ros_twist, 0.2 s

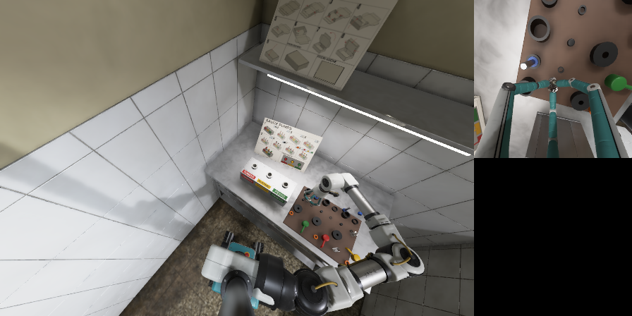R 511 -343 54, 0 0 -100, -85 53 0, 18, tips 0 -15 199, 12 7 199, -14 8 199. Base. Camera 48 11 1095, 51 17 -84, 31 -95 -1

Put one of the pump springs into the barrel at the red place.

twist: {linear: {x: 0.005, y: 0.012, z: 0.102}, angular: {x: 0.00, y: 0.00, z: 0.00}}
gripper: {position: 0.003}
thumb: {thumb_x: 0.000, thumb_y: 0.000, thumb_z: 0.000}
index: {index_x: 0.000, index_y: 0.000, index_z: 0.000}
middle: {middle_x: -0.005, middle_y: 0.001, middle_z: 0.000}
cmd_vel: {linear: {x: 0.000, y: 0.000}, angular: {z: 0.00}}
